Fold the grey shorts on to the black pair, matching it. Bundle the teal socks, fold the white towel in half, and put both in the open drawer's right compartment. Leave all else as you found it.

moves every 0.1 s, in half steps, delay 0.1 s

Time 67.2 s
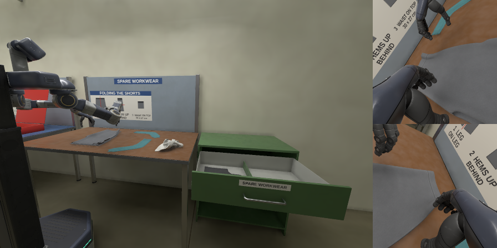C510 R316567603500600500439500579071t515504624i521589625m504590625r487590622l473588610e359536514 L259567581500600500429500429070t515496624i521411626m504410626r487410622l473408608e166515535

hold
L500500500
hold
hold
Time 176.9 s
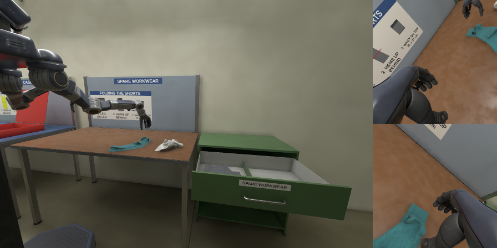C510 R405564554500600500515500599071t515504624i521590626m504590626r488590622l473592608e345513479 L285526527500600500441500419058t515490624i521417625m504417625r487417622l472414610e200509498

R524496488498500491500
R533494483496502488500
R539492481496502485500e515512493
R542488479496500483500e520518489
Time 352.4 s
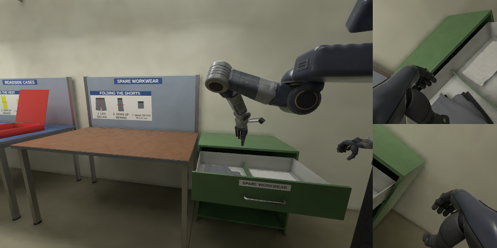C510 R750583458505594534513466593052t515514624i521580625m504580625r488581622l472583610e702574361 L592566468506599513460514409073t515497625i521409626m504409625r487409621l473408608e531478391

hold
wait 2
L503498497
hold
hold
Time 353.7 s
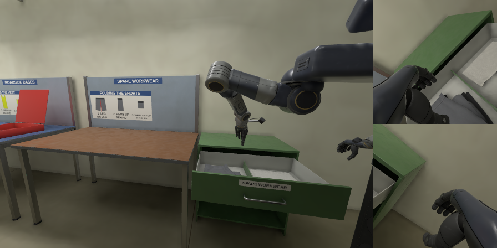C510 R750583458505594534513466593052t515514624i521580625m504580625r488581622l472583610e702574361 L593566468506599513460514409073t515497625i521409626m504409625r487409621l473408608e531479391

done
